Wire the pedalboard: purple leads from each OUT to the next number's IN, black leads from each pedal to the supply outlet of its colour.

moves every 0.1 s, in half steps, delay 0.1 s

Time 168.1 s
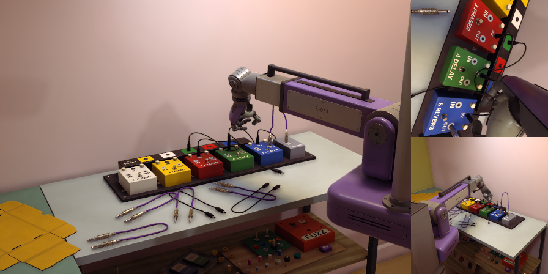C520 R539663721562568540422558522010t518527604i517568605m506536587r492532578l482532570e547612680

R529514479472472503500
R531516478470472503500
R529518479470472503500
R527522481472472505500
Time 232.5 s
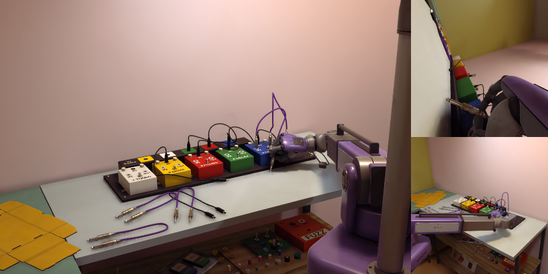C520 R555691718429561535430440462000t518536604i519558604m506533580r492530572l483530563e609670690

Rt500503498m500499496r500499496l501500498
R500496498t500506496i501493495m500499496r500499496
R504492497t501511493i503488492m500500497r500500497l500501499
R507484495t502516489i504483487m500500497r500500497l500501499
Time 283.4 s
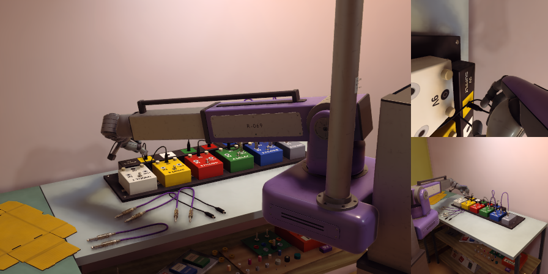C520 R441676696568563537441517579010t517528604i517568605m506537587r492531579l482533570e445633646

R527492444464486502500
R527494444464486502500
R527494446464486502500
R529494446462486503500
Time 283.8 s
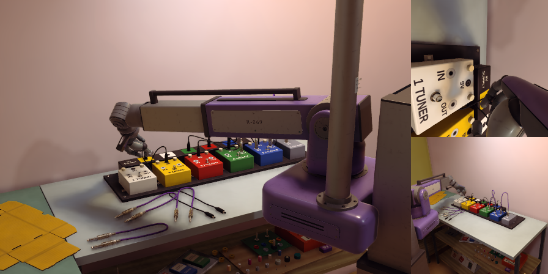C520 R446675683563573526432536564010t517528604i517568605m506537587r492531579l482533570e456623643

R529494446462486503500
R527494444464486502500
R527496444464486502500
R527498444462486503500
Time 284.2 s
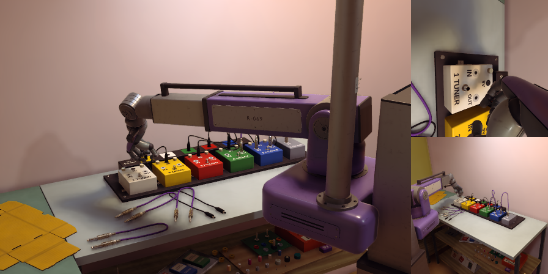C520 R451674672560579514426548546010t517528604i517568605m506537587r492531579l482533570e464618642

R527498446462486503500
R527498446462486503500
R527498446464486502500
R527500446464486500500
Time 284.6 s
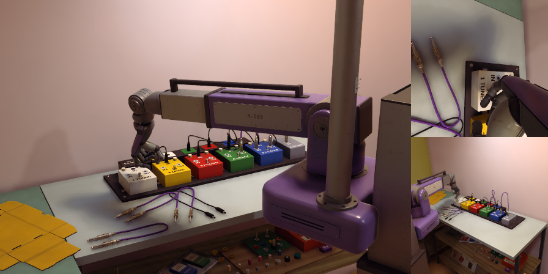C520 R455674661558582501421555527010t517528604i517568605m506537587r492531579l482533570e469616643

R527502446462486501500
R525504447462486501500
R525504449464486502500
R523504455468488502500
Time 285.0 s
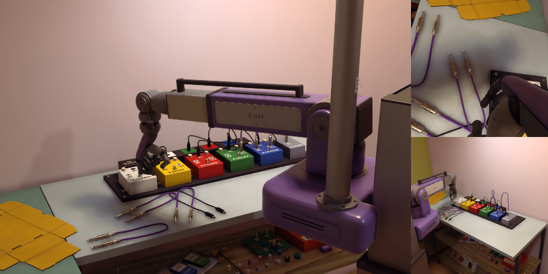C520 R460675650558581487419559504010t517528604i517568605m506537587r492531579l482533570e474616644

R520504462474492501500
R514504475482494499500
R508502488
hold
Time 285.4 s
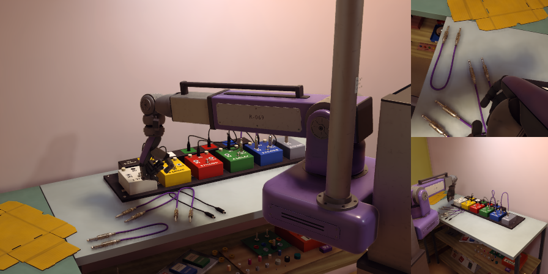C520 R463676643558578478419558490010t517528604i517568605m506537587r492531579l482533570e477619646

R502498500
hold
B500499500
B497493500
B491481500
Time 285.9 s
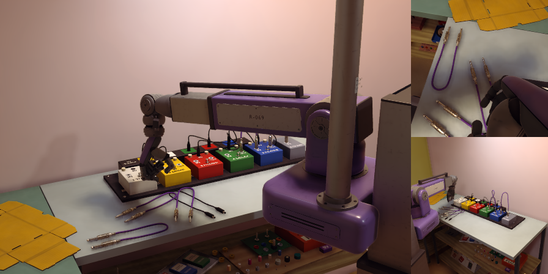C520 R463676643559578478419558490010t517528604i517568605m506537587r492531579l482533570e478619646

B485468500
B481457500
B478449500
B476447500
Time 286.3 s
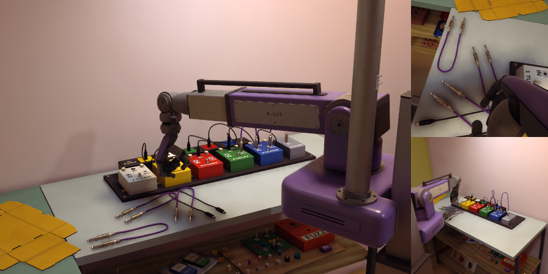C520 R481676652558578478419558490010t517528604i517568605m506537587r492531579l482533570e495619655

B476447500
B478452500
B482460500
B487471500
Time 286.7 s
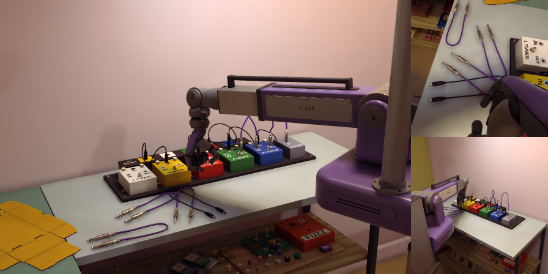C520 R502676661558578477419558490010t517528604i517568605m506537587r492531579l482533570e515619664

B493484500
hold
R497500496500500500500
hold
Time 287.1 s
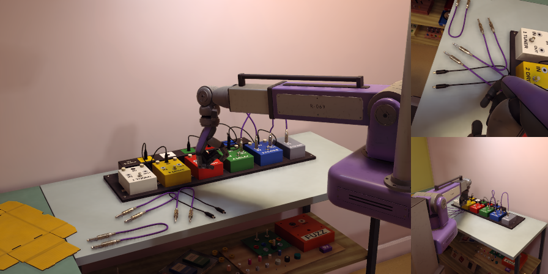C520 R506676663558578477419558490010t517528604i517568605m506537587r492531579l482533570e520619666

hold
hold
R502500487495498507500
R499504474490494514500
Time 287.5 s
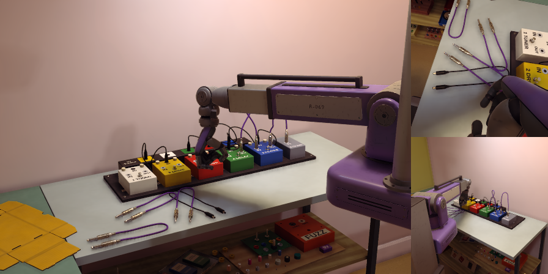C520 R506676662557579477418556489010t517528604i517568605m506537587r492531579l482533570e520619666

R499506460483492521500
R497510450480490524500
R498514445479488528500
R498522445477488529500
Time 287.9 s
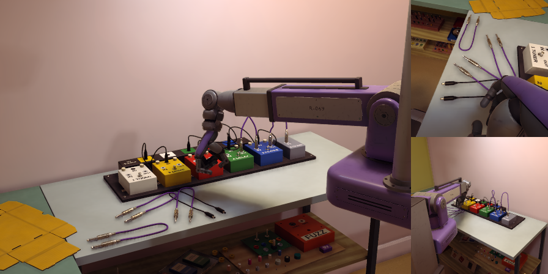C520 R504678654548583472413543479010t517528604i517568605m506537587r492531579l482533570e524621663

R500530453477490530500
R499540460475490531500
R500546467477490529500
R501548473478488526500
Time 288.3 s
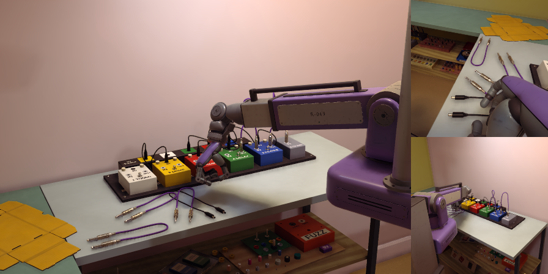C520 R503686643532586460408518465010t517528604i517568605m506537587r492531579l482533570e531634662

R500542480482490524500
R501532486485494519500
R503518493492496510500
hold
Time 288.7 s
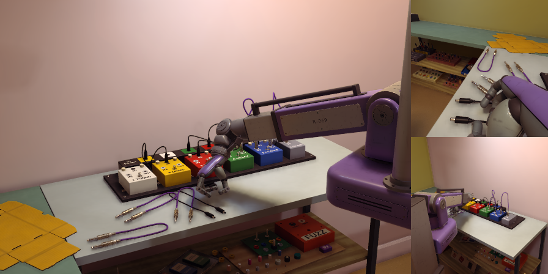C520 R503693640524585453409503459010t517528604i517568605m506537587r492531579l482533570e533643663

hold
R502498500
hold
R505506491
R510518478500502500500
R513530471
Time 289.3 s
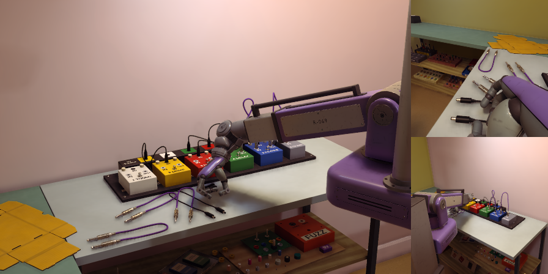C520 R503694639524585453409502458010t517528604i517568605m506537587r492531579l482533570e534644663

R512534476
R509534484
R506530491
R503522495
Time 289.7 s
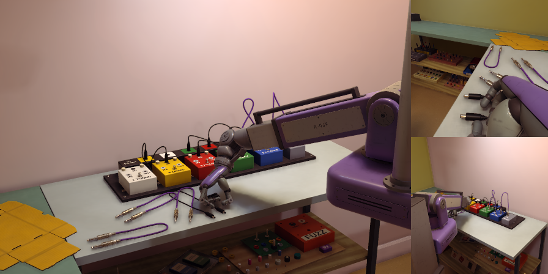C520 R505701634523585452409502459010t517528604i517568605m506537587r492531579l482533570e536651658

hold
R502506500500500500500t501501500i500499500l500500501
Rt500505500i500496500
hold
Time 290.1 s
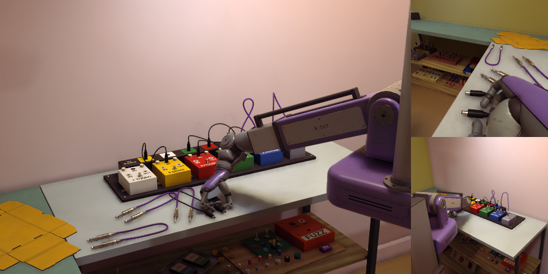C520 R505702634522585453409501460009t517528604i518567604m506537587r492531578l482532570e536652658

R504506499t500504500
Ri500496500
Rt500502500
Ri501496500
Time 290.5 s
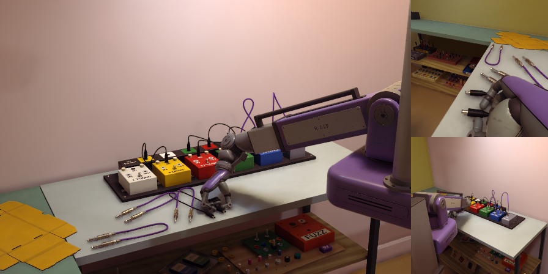C520 R505703634522585453409501459002t518533604i518562604m506537587r492531579l482533571e537652658

Rt500503500i501496500
Rt500503501i501496500
Rt499500500i500499500r500500499
Rt499503498i500496498m500499497r500499497l501499498
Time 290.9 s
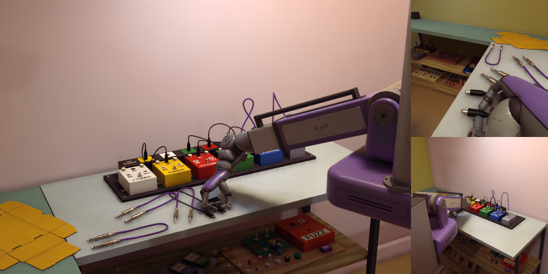C520 R505703634522585453409501459000t518534604i519559604m506537587r492531579l482533571e536651658

Rt500504498m500498496r500499496l501499496
Rm500498496r500499496l502499496
Ri501496498m500498496r500499496l501499496
Rt500504498m500498496r500499496l501499496
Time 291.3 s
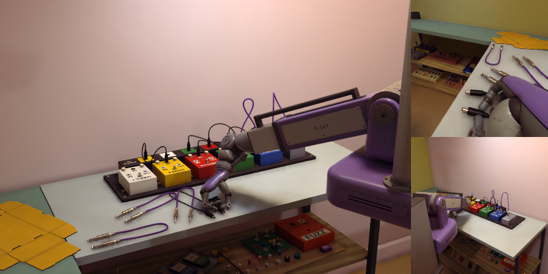C520 R505703634522585453409502459000t518535604i519558604m506535583r492530575l483532567e536652658

R502504500m500499496r500499496l501499496
Rm500499496r500499496l501499496
Ri501495498m500499496r500499496l501500497
R502500500t499508496i501492496m500499496r500499496
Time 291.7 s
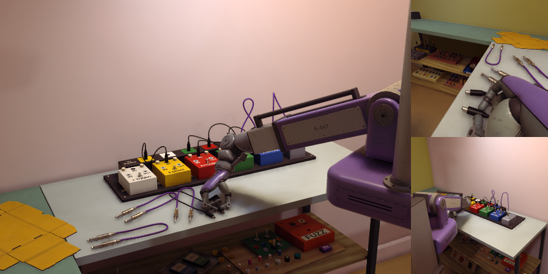C520 R505703634523585453409502459000t519536604i519558604m506533578r492529571l483530562e536652658

R502494500t500514492i502486491m500500497
R502486500t501518489i504484489m500500497r500500496l500500498
R502480502i503484489m500500496l500500498
R503474504t501515491i502489493m500499496r500500496l500500497
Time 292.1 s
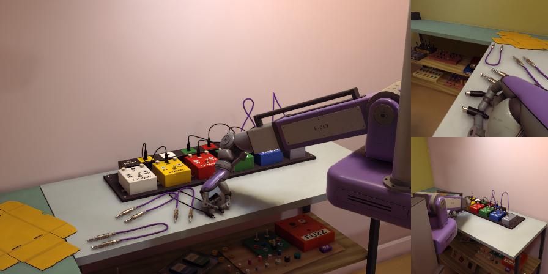C520 R505701634523585453409502459000t518536605i520555602m507533574r492529568l483531560e536650658

R503464506t500510494i501493497m500500496r500500496
R519462513506504499500i501494497
R541470525516508497500r499500497
R558478539522512498500
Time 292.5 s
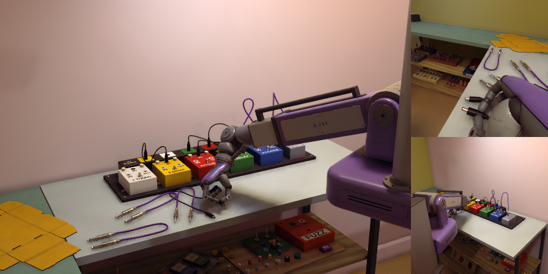C520 R506696635523585453408503460000t517536605i519556603m507533570r492529565l483531557e538645658

R563484548526514497500t502511493i502491494
R557484559528516497500t502513492i502489493
R547482569530514497500t502515490i503488492
R532480580530514497500t502516489i503487491
